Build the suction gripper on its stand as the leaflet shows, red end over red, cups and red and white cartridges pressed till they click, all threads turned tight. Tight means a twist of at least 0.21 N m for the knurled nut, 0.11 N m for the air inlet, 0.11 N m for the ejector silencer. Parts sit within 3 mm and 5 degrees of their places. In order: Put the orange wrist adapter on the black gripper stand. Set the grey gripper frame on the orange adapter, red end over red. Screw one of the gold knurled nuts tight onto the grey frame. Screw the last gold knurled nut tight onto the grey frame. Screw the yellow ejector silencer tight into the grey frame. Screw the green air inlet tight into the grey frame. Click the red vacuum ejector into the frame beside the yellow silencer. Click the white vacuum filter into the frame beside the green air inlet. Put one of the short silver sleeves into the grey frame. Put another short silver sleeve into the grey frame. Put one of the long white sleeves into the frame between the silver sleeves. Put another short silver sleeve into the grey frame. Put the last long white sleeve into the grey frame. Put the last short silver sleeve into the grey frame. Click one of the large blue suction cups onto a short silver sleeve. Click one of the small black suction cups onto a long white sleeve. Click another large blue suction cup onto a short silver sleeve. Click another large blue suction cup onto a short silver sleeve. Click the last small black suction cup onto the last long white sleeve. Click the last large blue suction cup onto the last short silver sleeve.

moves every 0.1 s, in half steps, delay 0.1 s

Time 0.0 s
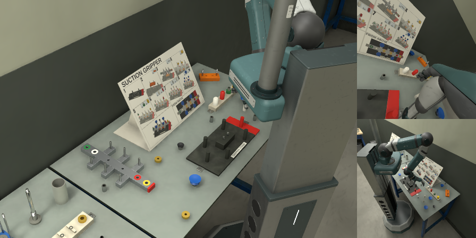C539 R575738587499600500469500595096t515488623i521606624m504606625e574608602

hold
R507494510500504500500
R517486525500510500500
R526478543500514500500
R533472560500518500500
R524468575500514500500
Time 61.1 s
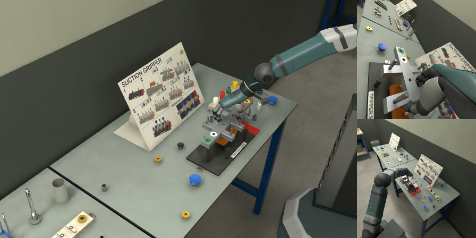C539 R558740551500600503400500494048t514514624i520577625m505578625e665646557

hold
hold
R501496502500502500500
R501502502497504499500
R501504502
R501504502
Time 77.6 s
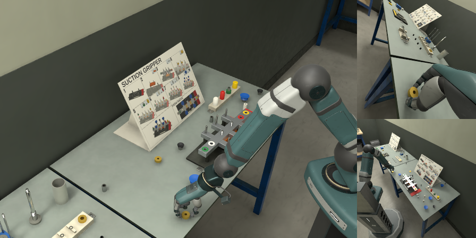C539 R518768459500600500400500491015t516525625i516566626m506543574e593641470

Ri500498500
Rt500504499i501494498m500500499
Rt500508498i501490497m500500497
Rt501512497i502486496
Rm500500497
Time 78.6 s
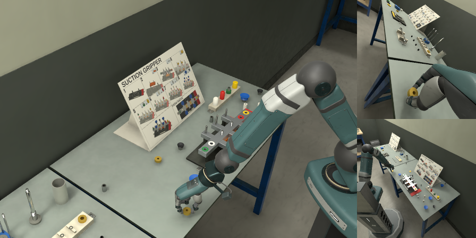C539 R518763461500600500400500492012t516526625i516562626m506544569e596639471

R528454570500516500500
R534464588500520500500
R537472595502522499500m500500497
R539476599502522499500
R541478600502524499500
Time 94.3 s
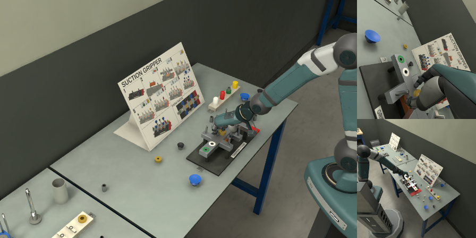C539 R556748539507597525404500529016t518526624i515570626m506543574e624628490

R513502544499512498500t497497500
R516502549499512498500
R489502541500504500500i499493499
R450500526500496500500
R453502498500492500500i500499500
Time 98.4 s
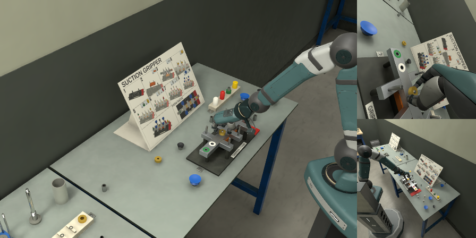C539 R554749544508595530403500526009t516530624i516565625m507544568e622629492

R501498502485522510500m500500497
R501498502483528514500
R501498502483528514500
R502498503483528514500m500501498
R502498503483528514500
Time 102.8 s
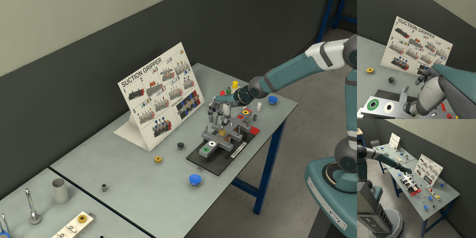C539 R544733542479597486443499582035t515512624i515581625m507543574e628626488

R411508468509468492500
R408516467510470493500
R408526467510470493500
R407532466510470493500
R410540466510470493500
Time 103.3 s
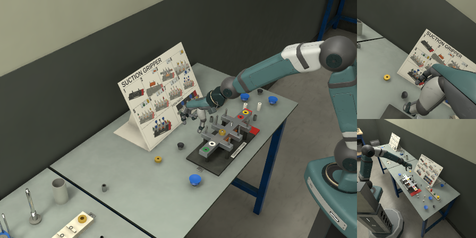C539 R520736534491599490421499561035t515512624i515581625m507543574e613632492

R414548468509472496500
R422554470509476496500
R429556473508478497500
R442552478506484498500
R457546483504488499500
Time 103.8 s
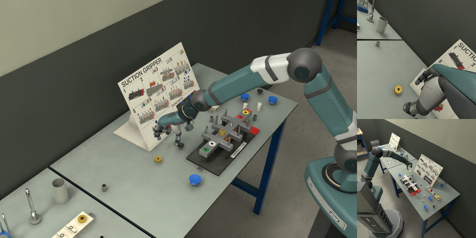C539 R498749527499600497408500540035t515512624i515581625m507543574e593644495

R473534489504492499500
R486524493502496499500
R495514496
hold
R500500500501500502500
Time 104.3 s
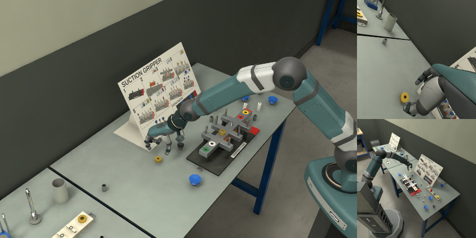C539 R492757525501600500406501533035t515512624i515581625m507543574e586651495

hold
hold
R500512500t500506500i500495500
R503526501
R503534501i500495500
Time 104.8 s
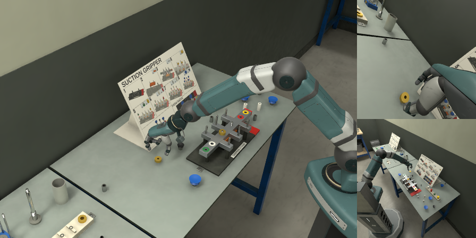C539 R492758525500600500406500533034t515513624i515580625m507543574e586652496

R503536501t500504500i500495500
R500532500t500503500i500495500
R500526500t500503500
R500518500t500504500i500496500
R500510500t500504500i500496500
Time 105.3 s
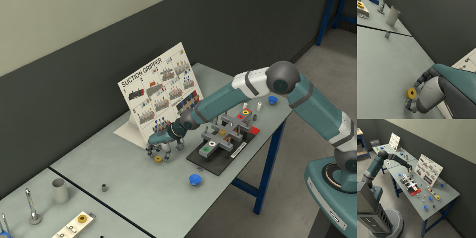C539 R492767525500600500406500533023t515520624i515572625m507543574e583656497

R500504500t500504500i500496500
Rt500504500i500496500
Rt500504500i500496500
Rt500504500i500495500
Rt499504500i500495500
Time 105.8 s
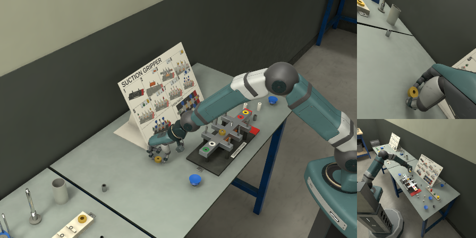C539 R492768525500600500406500533015t516525624i515567625m507543574e582656497

Rt499501500i500498500
Rt500505498i501495498m500500499
Rt501510497i502490497m500500497
Rt501512497i502489497
R500500500m500500497
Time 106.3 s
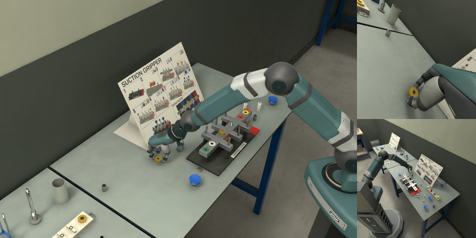C539 R492768525500600500406500533012t515527624i516565625m507543573e582656497

Rm500500497
Ri501489497m500500497
Rm500500497
hold
Rm500500497
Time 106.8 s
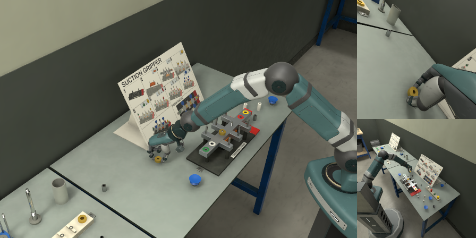C539 R492768525500600500406500533011t516528624i516564625m507543568e582656497

R500496500
R504482502
R513464506500502500500m500501498
R529450514500504500500
R545444520500506500500
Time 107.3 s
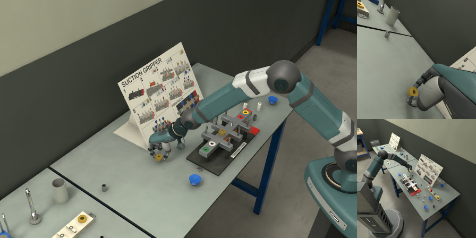C539 R493765525500600500406500534011t516528624i516564625m507544565e584654497

R558440526500508500500
R567438532499510498500
R572440536499512498500
R577444540499512498500
R580448540499514498500
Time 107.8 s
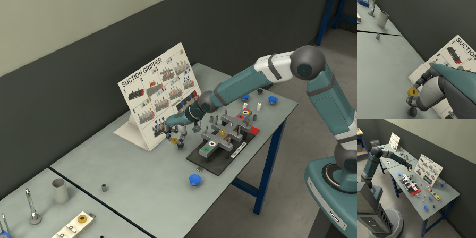C539 R509748533499600500409499542012t516528624i516564625m507544564e599640496

R581452542500514500500
R584458543500516500500
R587462543499516498500
R588466545501516497500
R589472547501518497500
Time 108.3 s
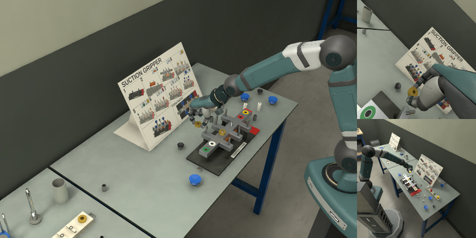C539 R531736543499600500416499554012t516528624i516564625m507544564e617630493

R592480547499520498500
R593486549499522498500
R590500548500520500500
R582514544502518499500
R563530533501514497500
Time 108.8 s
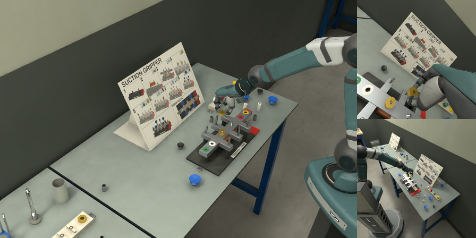C539 R555731554499600500428499569012t516528624i516564625m507544564e630626489

R542542523499510498500
R523538513
R510528508
R505514504
R503506501500500500500
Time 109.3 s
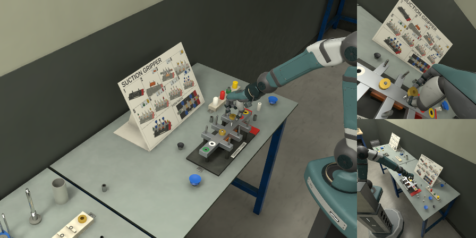C539 R564740559500600500433500574012t516528624i516564625m507544564e629627493

R501500502
hold
hold
hold
R500502500
R500506500
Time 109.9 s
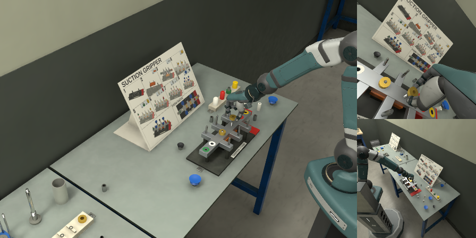C539 R565741559500600500433500574012t516528624i516564625m507544564e629627493

R500510500
R500512500t502511498m500501499
R499512498
R499510498
R500510500
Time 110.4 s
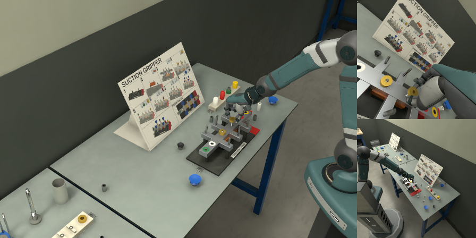C539 R565744559500600500433500574012t517528624i516564625m507545563e628628495

R500510500
R500512500
R500512500
R500510500
R500510500
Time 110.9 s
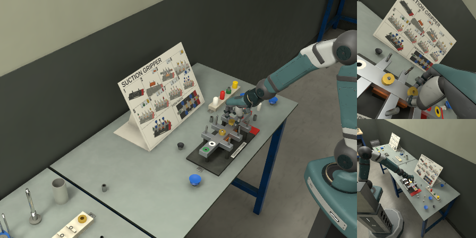C539 R565747559500600500433500574012t517528624i516564625m507545563e626629496

R500510500
R500500500
Rt499510497
hold
hold
hold
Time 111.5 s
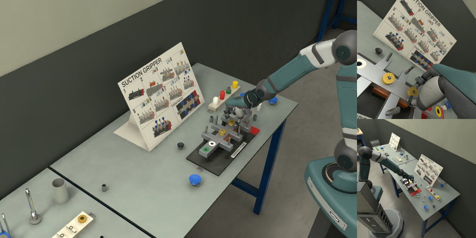C539 R565747559500600500433500574012t516528624i515564625m507545563e626629497

hold
R499500498504492495500t500509498i501491498
R500500493507484493500t500504499i501496499
R500500471506484494500t500499500i500501500
R501502454501488497500t500497500i500502500
R511502476500498500500t500494500i500500499
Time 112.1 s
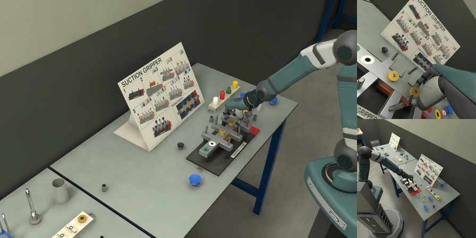C539 R564747556503600504426500568014t516529624i515571626m507545563e626628495

R523500513500506500500t500496500i501497499
R533500531499510498500
R535500534500512500500i499492498
R503500541500508500500i499488498
R465500545500502500500i500490498
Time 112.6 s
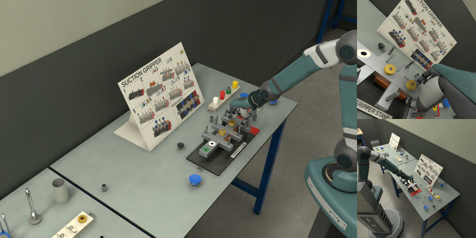C539 R570747560504600504430500572019t516524624i515571625m507545563e628628495

R458502521500496500500i500499500m500499504
R470500484500492500500t499500500i500503501m500498507
R468498466500490500500t503503500
R468500466500490500500t507505501m500500502
R499500460501494502500t508509500i500501500m500500501
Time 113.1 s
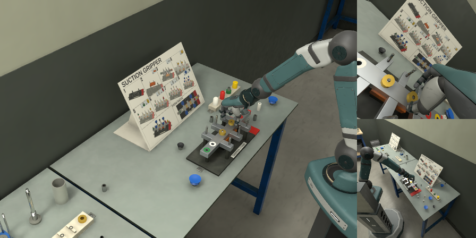C539 R560748560504600503426501567025t511516624i515569625m507543569e623630499

R537500454t505510499
R544498480500504500500t501503499m500500502
R534500518500510500500t499499500m500500502
R532502534500512500500m499500503
R536502536499512498500t498498500
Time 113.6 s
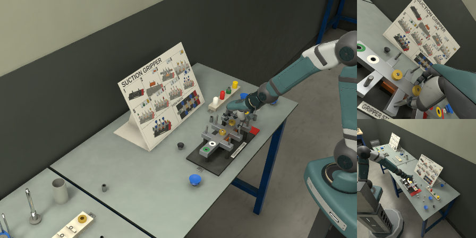C539 R566747556503600505428499569020t517525624i516576626m507543571e627628494

R507502543t499499500i499491499
R466502547i500491499
R457502519500496500500i500497500m500500501
R467500483500492500500i500500501
R469496468501490502500i500501500
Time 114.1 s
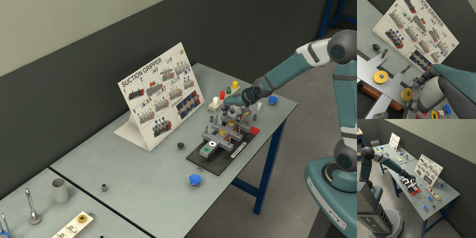C539 R563748564504600503429501570020t511521624i515569625m506543572e624630499

R469498468501490502500t507505500i500501500
R499500460500494500500t508509500
R537500454t505510499
R544498480500504500500t501503500m500500501
R533500517500510500500t499500500
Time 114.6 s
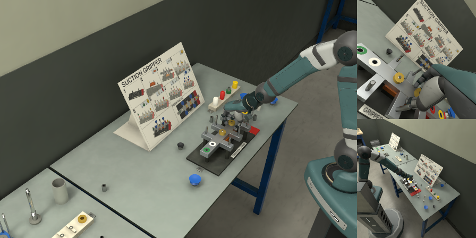C539 R565747554504600504425500566016t517526624i515571625m506543573e626628495

R532504534500512500500t498497500
R537502538500512500500i498494499
R506502542i499491499
R465500545499500498500i500491499
R457502522499496498500i500498500
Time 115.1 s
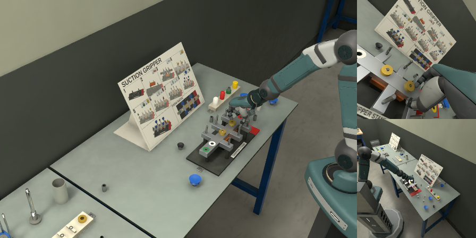C539 R568748562503600504430500572018t515523624i515570625m506543574e627629497

R468500485500492500500i500501500
R469498468501490502500
R468500466501490502500t507505500i500501500
R499500460t508509500
R538500456t506510499
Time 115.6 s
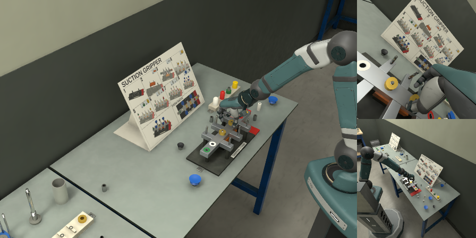C539 R559748558504600504425500566022t514519625i515570625m506543574e623630498

R544498480500504500500t501503500
R533500517500508500500t499499500
R532502534499512498500
R536502536499512498500t498498500i498494499
R504502543t499499500i499490499
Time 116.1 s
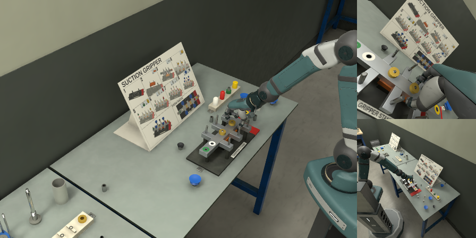C539 R568748558504600504429500571021t516524624i515577626m506543574e627628495

R466500547i500491499
R458502521500496500500i501498500
R467500483500492500500
R468498466501490502500i500502500
R468500466501490502500t507505500
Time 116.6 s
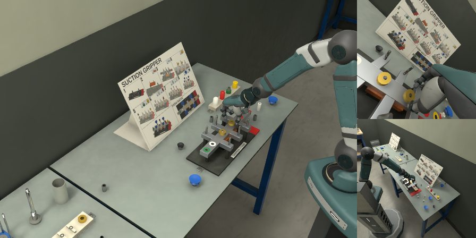C539 R562748562504600503427501569023t509518624i516569625m506543574e624630499

R499500460t508509500
R538500456t506510499
R544498480500504500500t501503500
R533500517500508500500t499500500
R532502534499512498500t498497500
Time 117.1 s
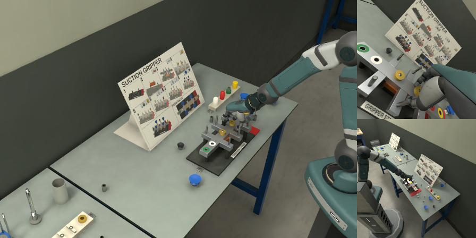C539 R565748554503600504426499568017t517526624i516574626m506543574e627628494

R536502536499512498500i499494499
R506502542i499490499
R466500547i500491499
R457502522500496500500i500498500
R467500483500492500500i500501500
